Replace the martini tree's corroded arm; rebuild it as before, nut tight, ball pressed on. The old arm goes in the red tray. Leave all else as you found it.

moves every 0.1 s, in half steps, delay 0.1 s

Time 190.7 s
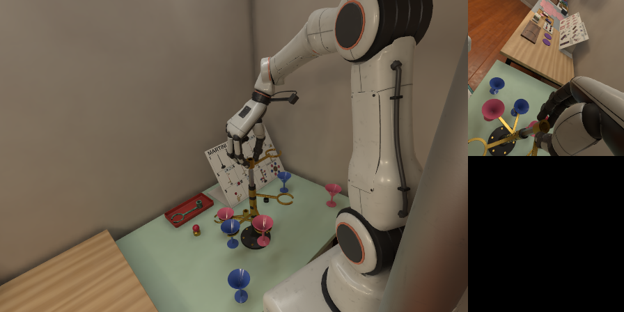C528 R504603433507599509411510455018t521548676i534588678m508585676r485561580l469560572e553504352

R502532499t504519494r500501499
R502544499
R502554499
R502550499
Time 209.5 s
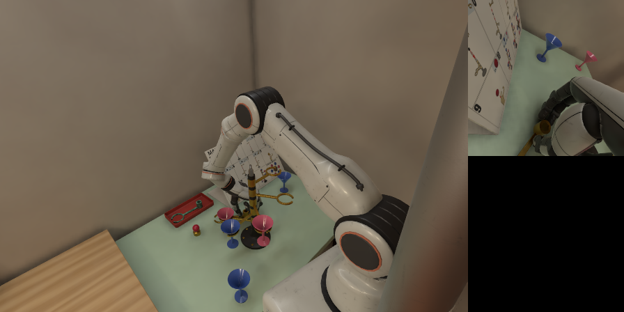C528 R495688466495600499595505531026t521543677i534591678m509589678r486557594l469555585e512548394

Rt500500499i500501500m500498499
Rt501510497i499499499m500494498r500500498l501500499
Rt502520494i498495498m500491496r500500496l501501496
R502494499t502526492i498489497m499488495r500500496
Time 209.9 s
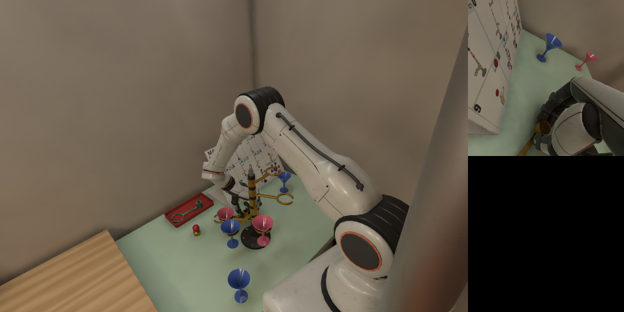C528 R496688466495600499595505531022t522544677i534587678m509587678r486557593l470555584e512548394

R502478499r500500496l501501496
R499456498500502500500t501524492m499486494r500500496l501501497
R496428496500508500500r500500496l501501497
R489404492500514500500r500501496l500501497
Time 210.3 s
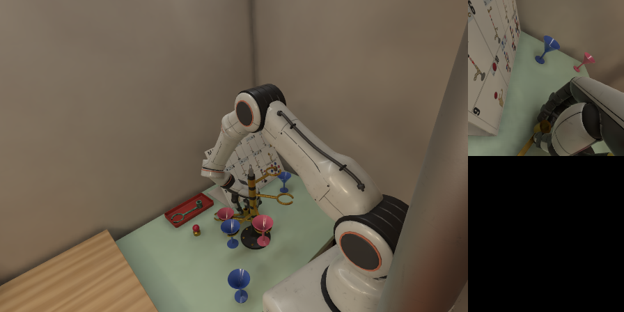C528 R495684466495600499595505530018t522547676i533585678m508587678r486557588l470557579e513545393

R482394486500524500500r500501496l500501497
R475394481500534500500
R470396479500538500500r499501496l500501497
R470394479500538500500
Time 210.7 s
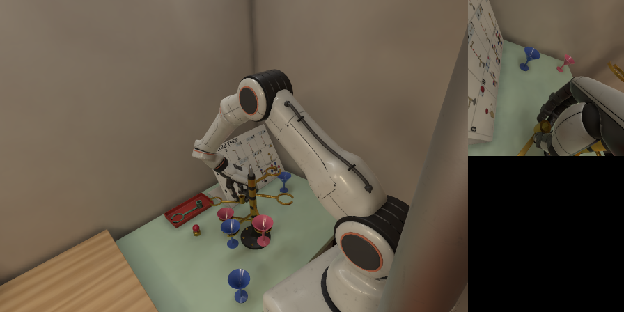C528 R492663463495600501599505513018t522547676i533585678m509586678r486558584l470558576e515537387

R472396480498536501500
R471394481498536501500r500502498l500501498
R471396478498538501500
R473398477498538501500
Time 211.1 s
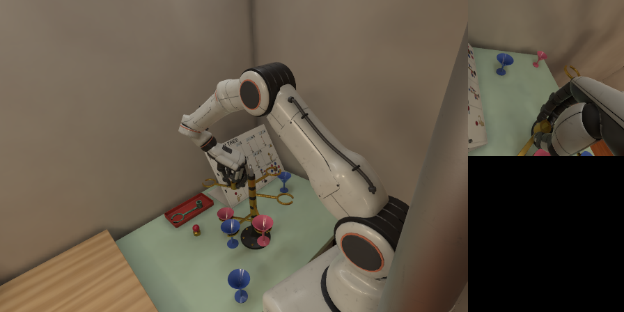C528 R485640458495600503599505485018t522547676i533585678m509586678r486559581l469559573e515533384

R478400478500538500500
R486408476500538500500
R497418472498538501500
R510426471498538501500
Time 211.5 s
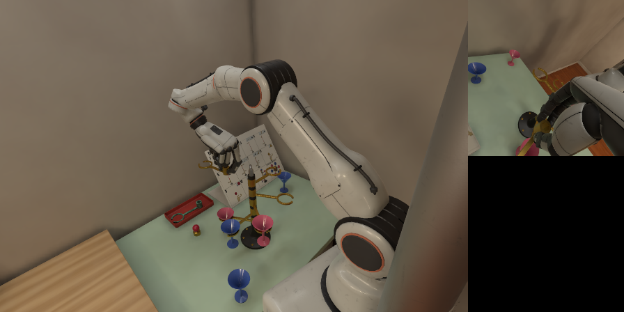C528 R480619453496600504590506457018t522547676i533585678m509586678r486560579l469560572e516531382

R522436467500538500500
R532444462500538500500t500524492r499502500
R544456458498538501500
R557464456498538501500
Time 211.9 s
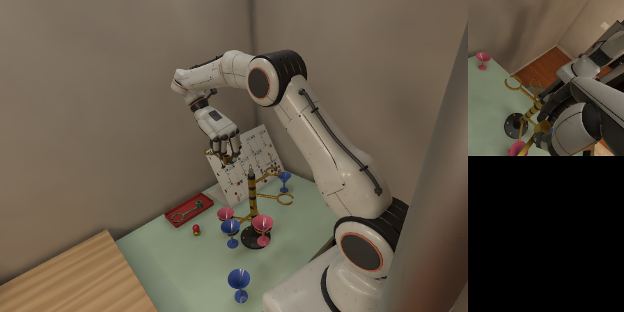C528 R484605446497600506575506434018t522547676i533585678m509586678r486560579l469560572e521526380

R568474453499538498500
R576482451499536498500
R567492460497530499500
R548496472497520499500
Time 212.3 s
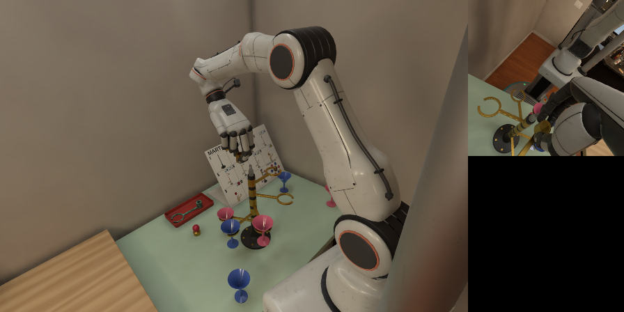C528 R497599437498600507554507416018t522547676i533585678m509587678r485561580l469560572e532516372

R526498485497510499500
hold
R504498498
hold
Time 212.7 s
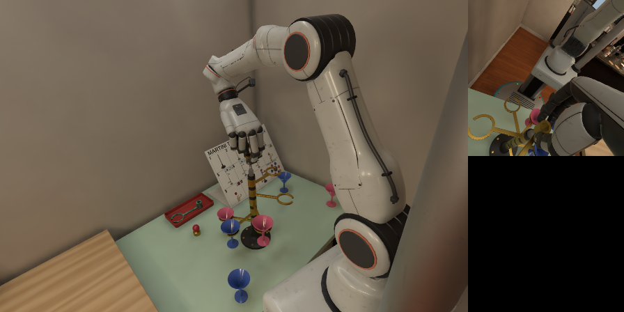C528 R504599433498600506545506411018t522547676i533585678m509587678r485561580l469560572e537513369

Rt499523492
hold
R501504497502498499500
R501514497501496497500
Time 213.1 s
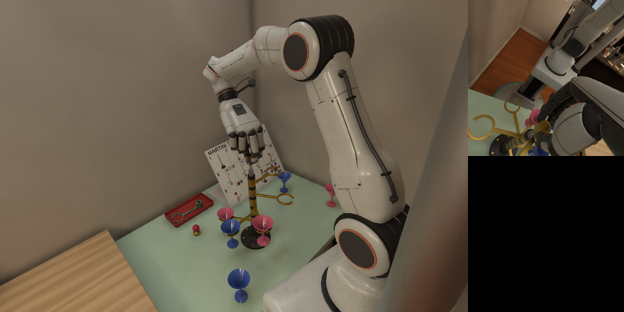C528 R504599433499600506545505411018t521547676i533585678m509587678r485561580l469560572e536513370

R501520497501496497500
R501522497
R503524496
R504526498
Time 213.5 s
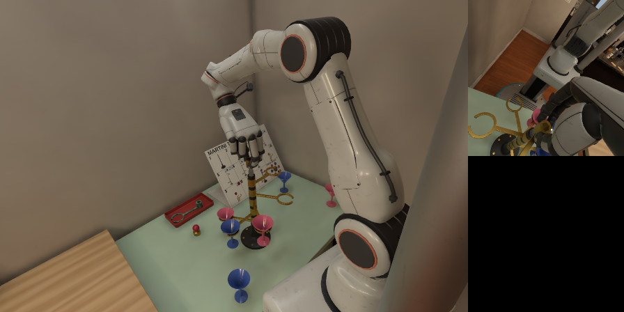C528 R504603433501600506548505412018t521547676i533585678m509587678r485561580l469560572e535514370

R504522498
R504518498
R501516497
R502516499
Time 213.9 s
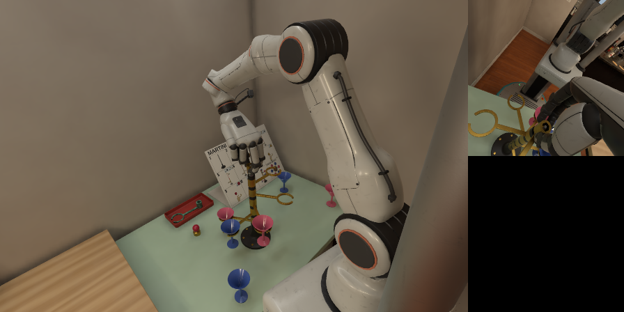C528 R504609433501600506548505412018t521547676i533585678m509587678r485561580l469560572e535515371

R502512499
hold
hold
hold
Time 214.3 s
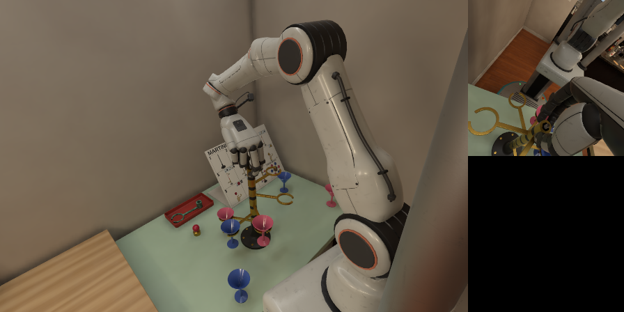C528 R504612433501600506548505412018t521547676i533585678m509587678r485561580l469560572e534515372

Rt499512496i499495498m500493497
Rt500499500i500499500m500499500
Ri500501500m500501500
Rt500499500i500502500m500502500
Rt500499500i500503500m500502500
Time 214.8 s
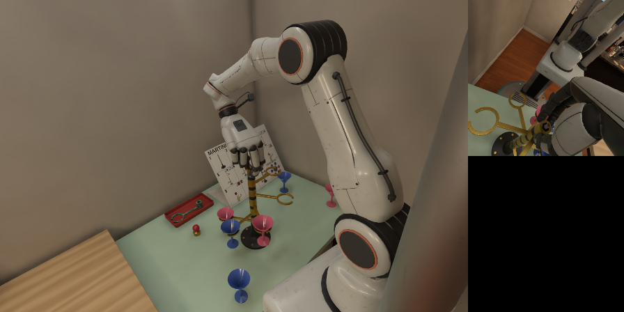C528 R504612433500600506548505412021t522545677i534586678m509588679r485561580l469560572e534515372

R501500497t500498500i500503500m500502500
Rt500491500i500509500m500509499r500497504l501498504
Rt500490500i500510500m500509499r500498504l500498504
Rt500493500r500497509l501497508
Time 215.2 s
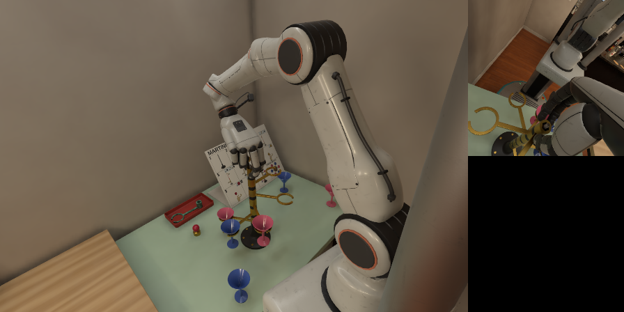C528 R504612433500600506548505412028t521542677i534590678m509592678r485561580l469559573e534515372

Rr500499506l501499504
Rr500499503
Rr500500503l500500502
R504484498
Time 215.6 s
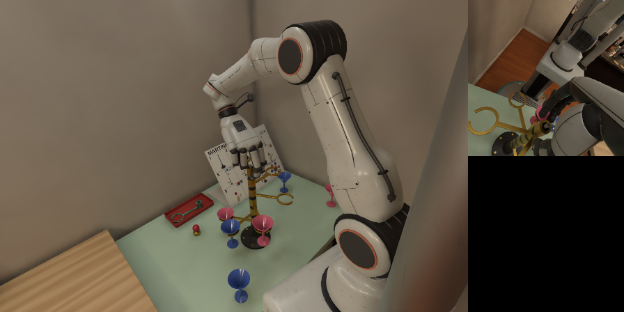C528 R504612433500600506548505412043t521534677i534598678m509599678r485558588l469557579e534515372

R504460498r500500503l500500502
R497442499500498500500r500500503l501500502
R487438502499494498500l501500502
R469452504499486498500r500499502
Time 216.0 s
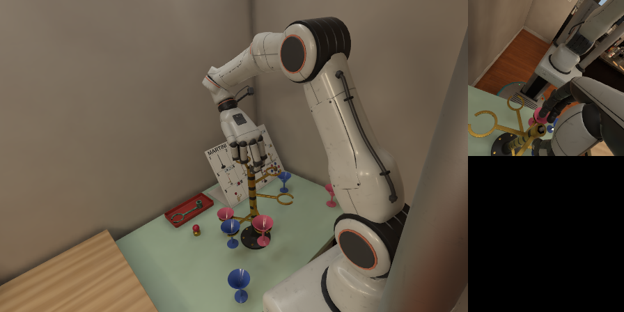C528 R504605433500600506548506413043t521534677i534598678m509599678r486558592l469557582e535514370

R448474508499476498500l501499502
R434498510499470498500
R432518511499466498500
R439538508500462500500
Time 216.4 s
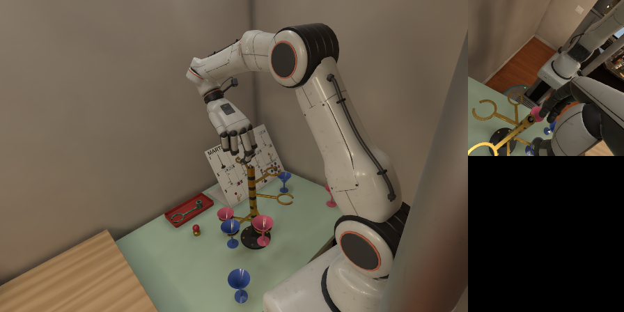C528 R494598434500600506561505421043t521534677i534598678m509599678r486557594l470556584e530517372

R447556506500462500500
R454564507500462500500
R457570508500462500500
R459572507500464500500
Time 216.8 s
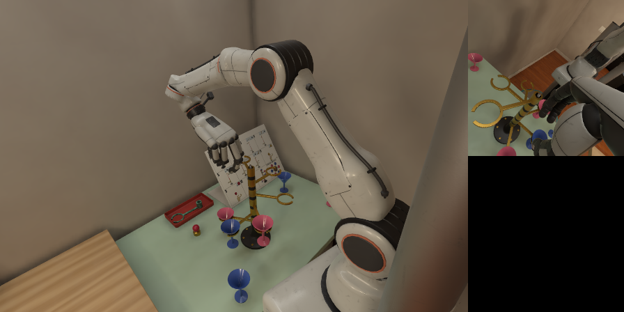C528 R481609436500600504581503441043t521534677i534598678m509599678r486557594l470555584e520523374

R458572505498462501500
R458570505501462502500
R459570507501464502500
R459572507501462502500
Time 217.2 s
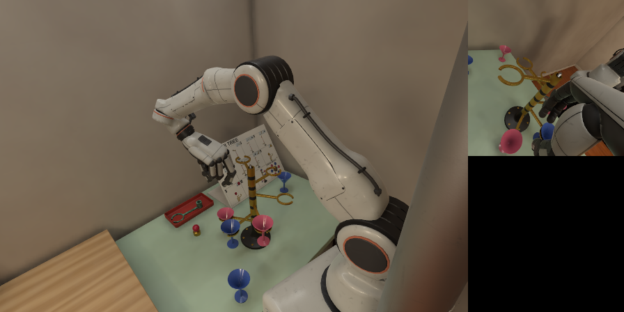C528 R472625438500600503594501466043t521534677i534598678m509599678r486557594l470555584e512529375

R459572507500462500500
R458570505500462500500
R458572505501462502500
R459572507501462502500
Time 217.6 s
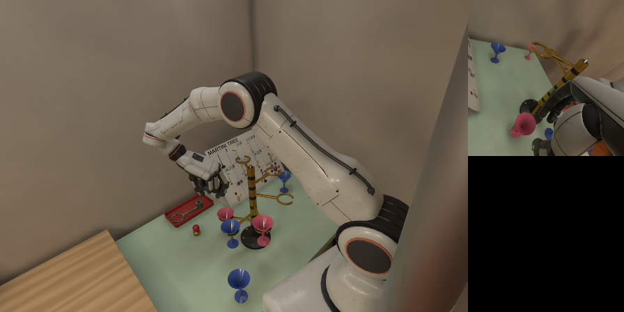C528 R463640439500600502600500492043t521534677i534598678m509599678r486557594l470555584e504536376

R458572505501462502500
R457572508499462503500
R459570507498462501500
R459570507500464500500
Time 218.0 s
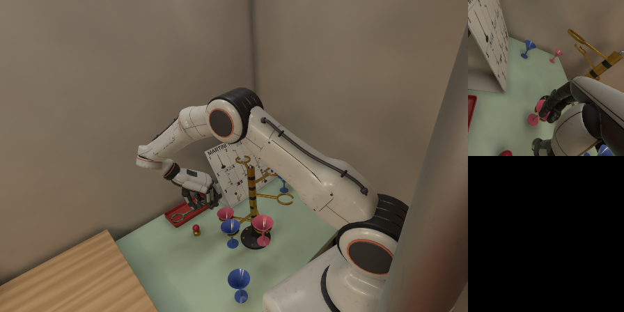C528 R453656441500600501598500521043t521534677i534598678m509599678r486557594l470555584e497544376

R458572505501462502500
R462566505501466502500
R470550503501474502500
R481530503501482502500
